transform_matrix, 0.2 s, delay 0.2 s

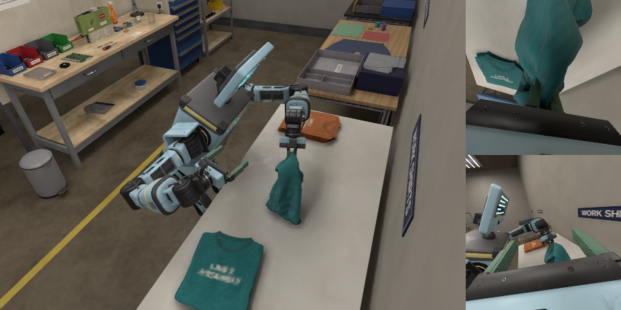R 366 -421 1305, 31 95 9, 95 -31 1, 110. L 493 -106 1063, 17 -49 -86, 94 33 0, 12. Base. Camera 762 -1165 2013, -36 68 -64, 90 44 -3
right matrix: -0.039 0.951 0.307 0.366 -0.083 -0.309 0.947 -0.421 0.996 0.011 0.091 1.305; gripper: 0.110
left matrix: -0.280 0.945 0.169 0.493 0.810 0.327 -0.487 -0.106 -0.515 0.000 -0.857 1.063; gripper: 0.012
base: 0.000 0.000 0.000

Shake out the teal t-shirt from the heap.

right matrix: -0.039 0.951 0.307 0.366 -0.083 -0.309 0.947 -0.421 0.996 0.012 0.091 1.305
left matrix: -0.274 0.928 0.252 0.490 0.680 0.372 -0.632 -0.092 -0.680 -0.002 -0.733 1.168; gripper: 0.006
